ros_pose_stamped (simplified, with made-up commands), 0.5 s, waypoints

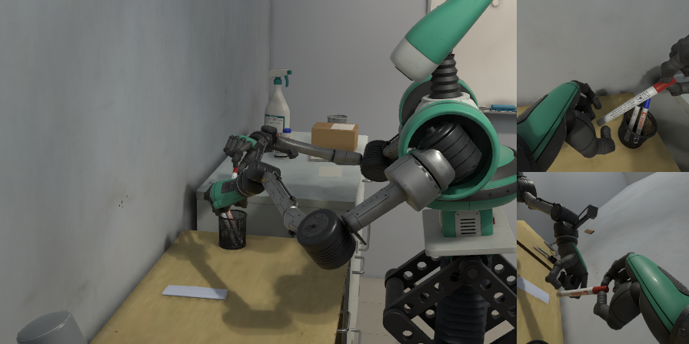R 570 -195 226, 36 71 -60, 0 64 76, 1, tips 17 34 106, 19 56 108, 7 45 63, -10 43 56, -22 41 51. L 568 -121 149, 7 -66 -75, -100 -7 -3, 18, tips 16 -24 107, 17 -70 107, 6 -43 74, -9 -38 70, -21 -39 59. Camera 163 1657 753, 17 -95 -27, -98 -18 1
right_pose: {position: {x: 0.5705, y: -0.1950, z: 0.2264}, orientation: {x: 0.075, y: 0.891, z: 0.415, w: 0.166}}
right_gripper: {position: 0.0013}
right_thumb: {thumb_x: 0.0172, thumb_y: 0.0341, thumb_z: 0.1062}
right_index: {index_x: 0.0185, index_y: 0.0559, index_z: 0.1081}
right_middle: {middle_x: 0.0067, middle_y: 0.0449, middle_z: 0.0631}
right_ring: {ring_x: -0.0099, ring_y: 0.0432, ring_z: 0.0557}
right_little: {little_x: -0.0217, little_y: 0.0414, little_z: 0.0511}
left_pose: {position: {x: 0.5681, y: -0.1207, z: 0.1490}, orientation: {x: 0.679, y: -0.643, z: 0.269, w: 0.232}}
left_gripper: {position: 0.0183}
left_thumb: {thumb_x: 0.0163, thumb_y: -0.0235, thumb_z: 0.1066}
left_index: {index_x: 0.0169, index_y: -0.0703, index_z: 0.1073}
left_middle: {middle_x: 0.0063, middle_y: -0.0433, middle_z: 0.0737}
left_ring: {ring_x: -0.0095, ring_y: -0.0380, ring_z: 0.0702}
left_little: {little_x: -0.0215, little_y: -0.0391, little_z: 0.0595}

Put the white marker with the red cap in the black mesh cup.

right_pose: {position: {x: 0.5705, y: -0.1949, z: 0.2264}, orientation: {x: 0.075, y: 0.891, z: 0.415, w: 0.166}}
right_gripper: {position: 0.0000}
right_thumb: {thumb_x: 0.0176, thumb_y: 0.0394, thumb_z: 0.1033}
right_index: {index_x: 0.0196, index_y: 0.0487, index_z: 0.1039}
right_middle: {middle_x: 0.0067, middle_y: 0.0450, middle_z: 0.0631}
right_ring: {ring_x: -0.0101, ring_y: 0.0435, ring_z: 0.0555}
right_little: {little_x: -0.0211, little_y: 0.0408, little_z: 0.0519}
left_pose: {position: {x: 0.5669, y: -0.1121, z: 0.1594}, orientation: {x: 0.679, y: -0.643, z: 0.269, w: 0.232}}
left_gripper: {position: 0.0181}
left_thumb: {thumb_x: 0.0163, thumb_y: -0.0237, thumb_z: 0.1060}
left_index: {index_x: 0.0173, index_y: -0.0704, index_z: 0.1073}
left_middle: {middle_x: 0.0063, middle_y: -0.0434, middle_z: 0.0730}
left_ring: {ring_x: -0.0103, ring_y: -0.0394, ring_z: 0.0666}
left_little: {little_x: -0.0214, little_y: -0.0391, little_z: 0.0596}
